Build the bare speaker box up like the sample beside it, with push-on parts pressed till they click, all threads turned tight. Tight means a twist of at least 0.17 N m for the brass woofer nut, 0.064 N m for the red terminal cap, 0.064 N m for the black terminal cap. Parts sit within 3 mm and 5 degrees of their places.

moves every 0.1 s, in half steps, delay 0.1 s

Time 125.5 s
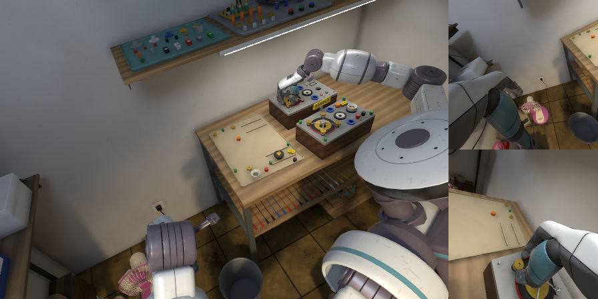C544 R551701532500600499406501534018t519530654i523583655m508554593e677661478 L440661326500600500569501427119t521514652i530370654m506370654e464677216

R528500470t503504499
R541500523
R532500558
R500502559
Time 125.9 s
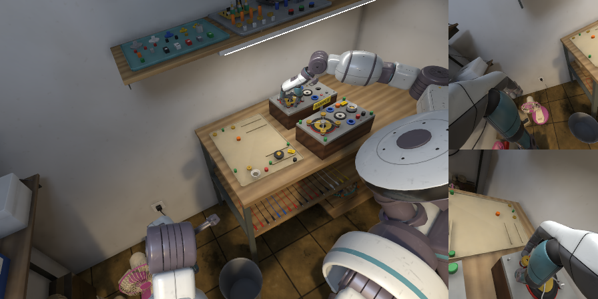C544 R555701530500600500406500534017t522533653i523587655m508555593e682661475 L440660325500600501569501427119t521514652i530370654m506370654e464677216

R472502530t500499500
R458500479
R468500442e500494500
R500498441e526494489
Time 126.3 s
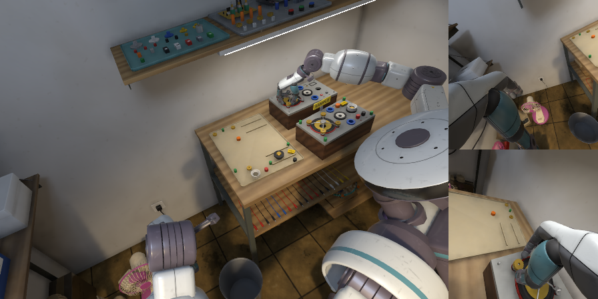C544 R551701533500600499406501534019t519530653i523583655m508554593e677661478 L440661326500600500569501427119t521514652i530370654m506370654e464677216

R528498470t503504500e537498483
R541500523
R530502559
R500502559
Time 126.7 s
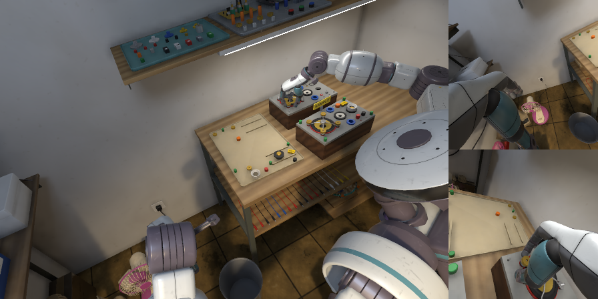C544 R555701530500600500406500534018t522533653i523587655m508555593e682661475 L440660325499600501569501427119t521514652i530370654m506370654e464677216

R472502530
R459500477
R470500441
R501500443t501501500e526496489
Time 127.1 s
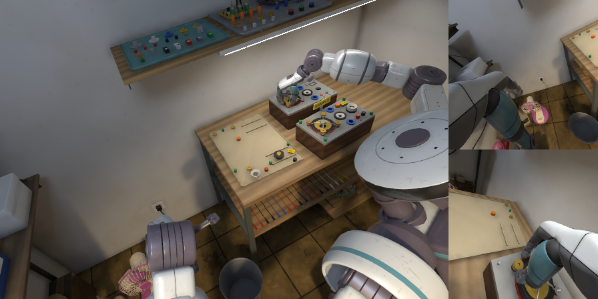C544 R551701533500600499406501534019t518530653i523583655m508554593e677661478 L440661326500600500569501427119t521514652i530370654m506370654e464677216

R528498470
R541500523
R532502558
R500502559
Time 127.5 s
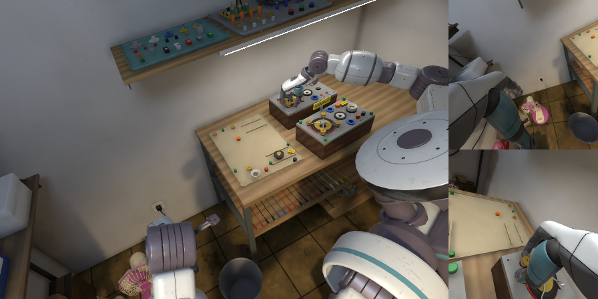C544 R555701530500600500406500534018t521533653i523587655m508555593e682661475 L440660325500600501569501427119t521514652i530370654m506370654e464677216

R472502530
R458500479
R468500442e500490500
R501500443
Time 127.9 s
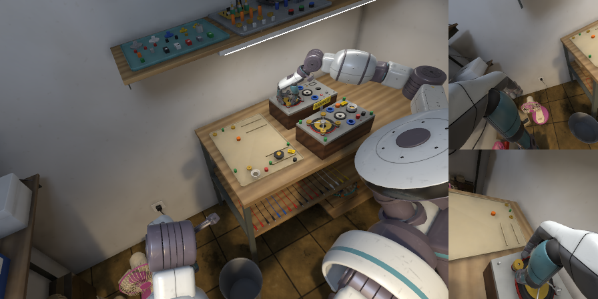C544 R551701533500600499406501534019t518530653i523583655m508554593e677661478 L440661326500600500569501427119t521514652i530370654m506370654e464677216

R528498470
R540500521
R532502558
R500502559
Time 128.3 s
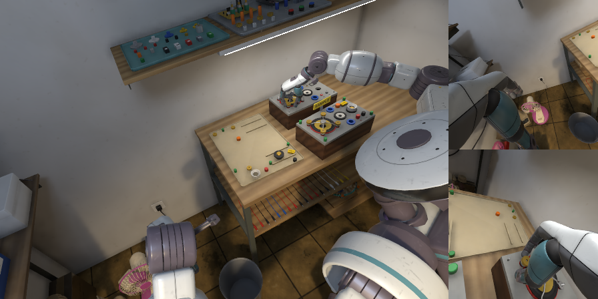C544 R555701530500600500406500534018t521533653i523586655m508555593e682661475 L440660325500600501569501427119t521514652i530370654m506370654e464677216

R472502530
R459500477
R470500441
R501500443e526496489
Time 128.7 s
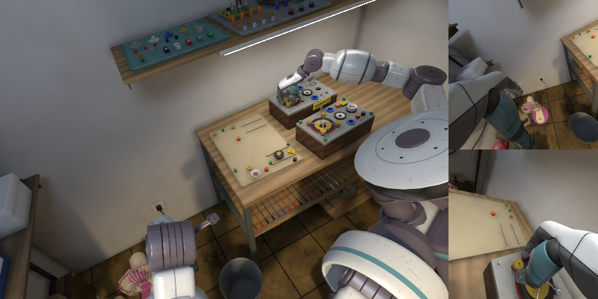C544 R551701532500600499406501534018t518530653i523583655m508554593e677661478 L440661326500600500569501427119t521514652i530370654m506370654e464677216

R528500470
R541500523
R530500559
R500500559
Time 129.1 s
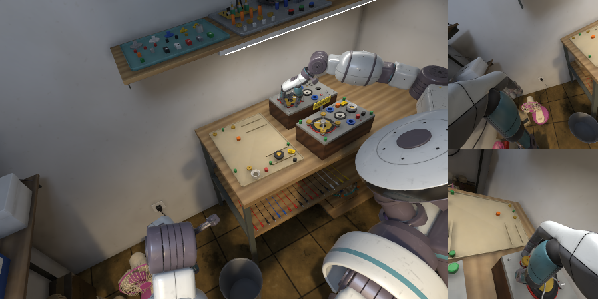C544 R555701530500600500406500534018t521533653i523587655m508555593e682661475 L440660325500600501569501427119t521514652i530370654m506370654e464677216

R474502536
R472500513
R487500502
hold
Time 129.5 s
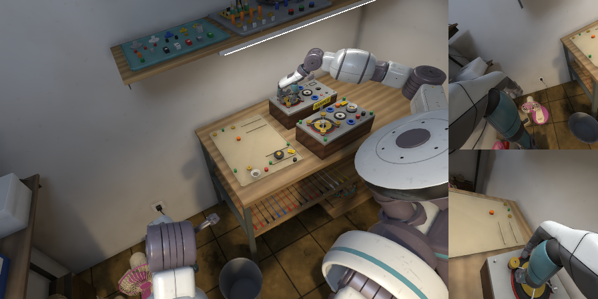C544 R552701537500600499406501534016t521532653i523583655m508554593e677661478 L440661326500600501569501427119t521514652i530370654m506370654e464677216

hold
hold
hold
R487500468e509492496
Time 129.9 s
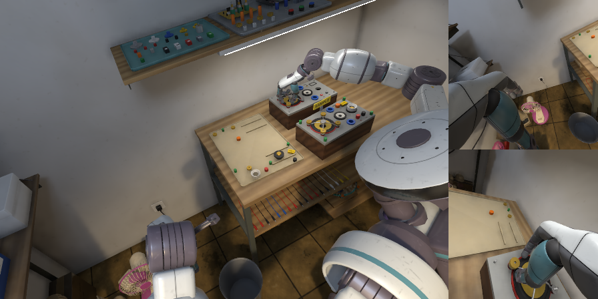C544 R552701537500600499406500534016t521533653i523583655m508554593e676661478 L440660326500600501569501427119t521514652i530370654m506370654e464677216

R479500436
R501500440
R528500470t504504499
R541502523t501502500
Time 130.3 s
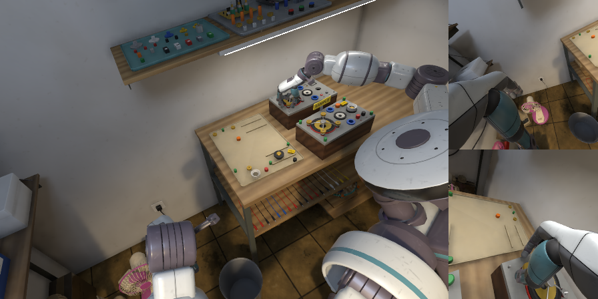C544 R551701527500600500406500534016t521532653i523583655m508554593e679660477 L440660325500600501569501427119t521514652i530370654m506370654e464677216

R532502558
R500502559
R471502528
R458500476e475490510
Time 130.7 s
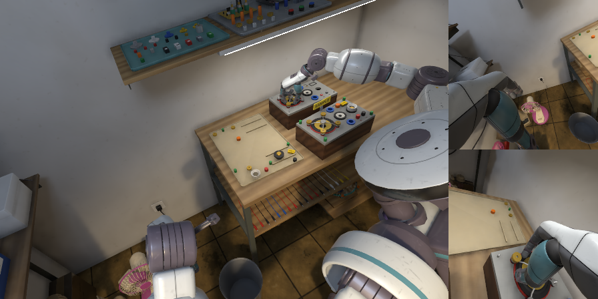C544 R555701536500600499406500534015t521533653i523583655m508554593e680661476 L440660326499600501569501427119t521514652i530370654m506370654e464677216

R468500442
R501500443t502500500
R528500470t504504499
R541500523
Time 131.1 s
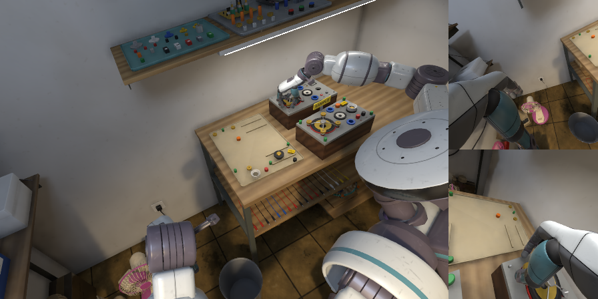C544 R551701527500600500406500534016t521532654i523583655m508554593e679660477 L440661325500600501569501427119t521514652i530370654m506370654e464677216

R530500559
R500502559
R472502530
R459500477e481492508
